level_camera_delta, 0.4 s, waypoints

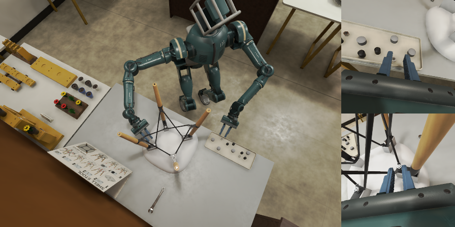R -203 1141 329, 58 51 -64, -75 2 -66, 18. L 286 1230 377, -42 54 -73, -86 0 50, 26. Base. Camera 2003, -5 91 40, 100 6 0

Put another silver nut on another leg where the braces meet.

R500500500 L496533481500500500500 B500500500
